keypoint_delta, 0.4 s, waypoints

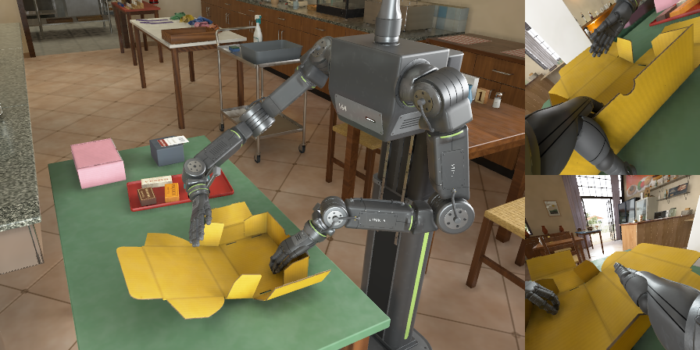R -125 716 1044, 67 67 -32, -41 -2 -91, 26, tips 46 87 62, 23 122 80, 4 129 85, -14 122 82, -33 103 71. L 72 782 981, -7 99 12, 97 3 26, 81, tips 13 7 103, 18 -89 104, 3 -90 105, -10 -90 102, -23 -87 87. Base. Camera 796, 0 46 89, 100 0 0

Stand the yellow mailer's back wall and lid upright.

R527513513497500494500500503t500500500i500500500m500499500r500500500l500500500 L497508499509496502509504502t501500501i500500500m498504503r500500500l500499499 B500500500
